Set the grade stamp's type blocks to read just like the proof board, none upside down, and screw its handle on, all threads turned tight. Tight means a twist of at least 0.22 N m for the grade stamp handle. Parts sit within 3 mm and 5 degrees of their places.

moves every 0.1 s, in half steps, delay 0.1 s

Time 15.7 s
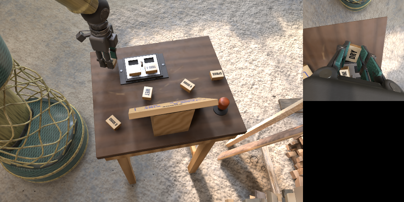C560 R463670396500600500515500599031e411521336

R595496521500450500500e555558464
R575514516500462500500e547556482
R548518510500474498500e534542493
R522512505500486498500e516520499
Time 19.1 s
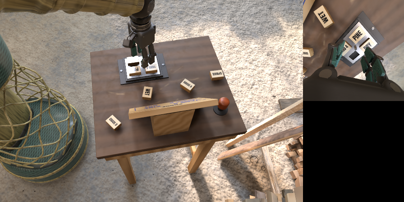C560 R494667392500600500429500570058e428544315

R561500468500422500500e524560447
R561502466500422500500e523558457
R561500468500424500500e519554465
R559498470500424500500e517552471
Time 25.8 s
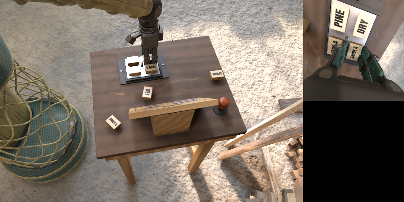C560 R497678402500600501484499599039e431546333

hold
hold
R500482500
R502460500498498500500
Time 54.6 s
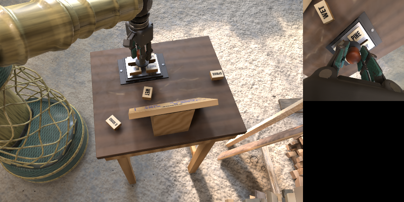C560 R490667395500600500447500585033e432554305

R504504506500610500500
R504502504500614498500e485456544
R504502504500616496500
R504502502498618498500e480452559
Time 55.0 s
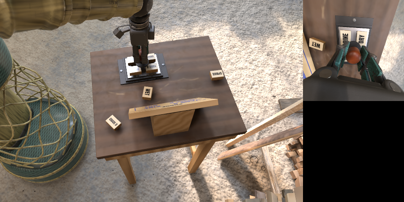C560 R490667395500600500528500596033e428544315

R504502502498620500500
R502502502498620500500e476456569
R502502502498620498500
R502502502498620498500e475460579
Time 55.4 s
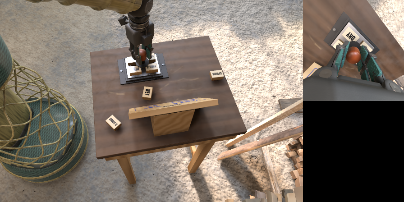C560 R490667395500600501592500539033e423534329

R500502502498620500500
R500500502500618500500e471468581
R500500502500612500500
R500500502498596500500e474482573
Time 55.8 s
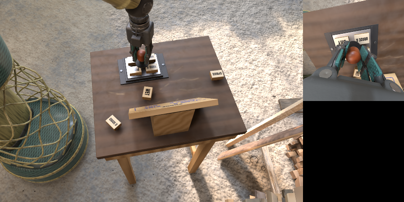C560 R490667395500600501588500452033e417528346

R500500502498568500511e480486561
R500500502500532500500
hold
hold
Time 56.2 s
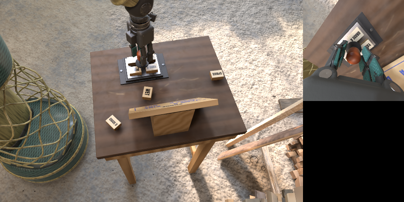C560 R491667396500600500562500421044e415526353

hold
hold
hold
hold
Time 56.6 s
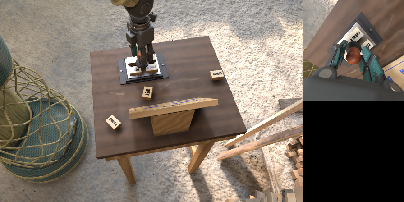C560 R491667396500600500562500421044e415526353

hold
R498500498
hold
hold
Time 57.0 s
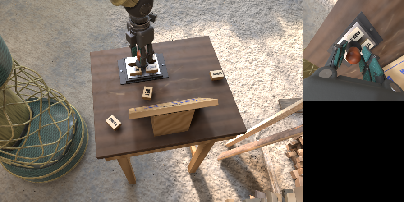C560 R490667395500600500562500422044e414526353

R500500500
hold
R500500500500492500500
R502500502500450500500
R502500502500406500500e524518437
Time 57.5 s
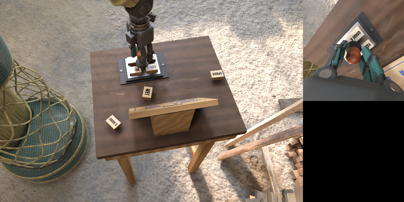C560 R490667395500600500574500432044e416526350

R502502500500386502500
R500500500500382502500e531530417
R498500502500380500500
R498500502500382500500e527538421
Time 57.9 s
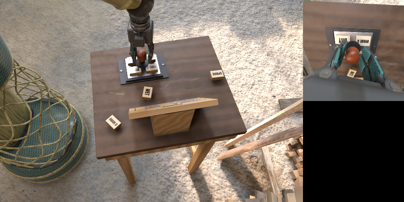C560 R491667395500600500599500514044e422532334

R500500500500382502500
R500500498500382502500e526548427
R500500500500386502500
R498500502500388502500e522548443
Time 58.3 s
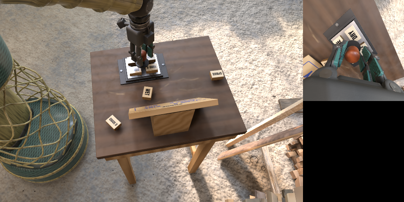C560 R491667395500600500551500586044e427542318

R498500502500388502500
R500502500500386502500e518548449
R500500500500388500500
R500500500500392500500e515544459
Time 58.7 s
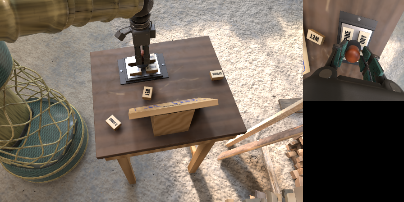C560 R491667395500600500469500595044e431552308

R498500502500392502500
R500500502500392502500e513544468
R500500500500394500500
R498500500500394500500e509538474
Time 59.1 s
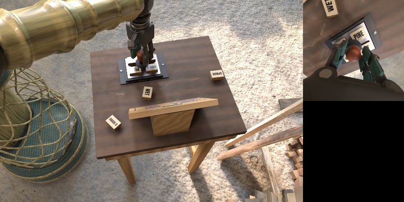C560 R491667395500600500410500543044e434561301

R498500502500394502500
R500502500500394502500e509540478
R500500500500396500500e509540480
R498500502500398500500
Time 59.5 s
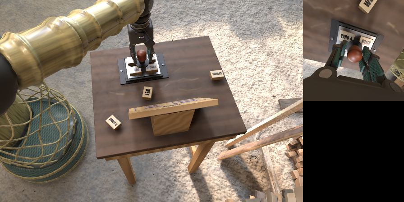C560 R490667395500600500406500465044e436570296

R498500502500398500500e506530486
R500500500500396500500
R500500500500396502500e506530488
R500500500498398502500e506530490
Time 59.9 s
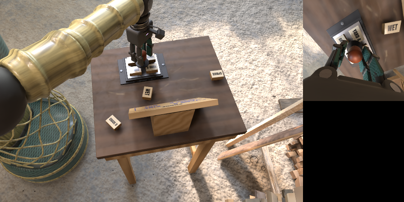C560 R490667395500600500458500409044e437576293

R500500502500398500500
R498500502500398500500e504524490
R500498500500398500500e506528492
R500500498500396502500e506528494
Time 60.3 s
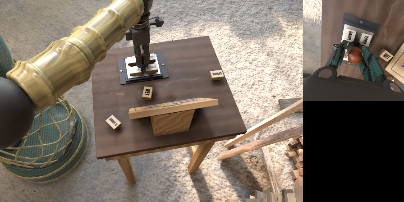C560 R490667395500600500534500406044e438581291

R500500500500402500500
R500500500500412500480e502518494
R498500502500442500500
R500500502500476500500
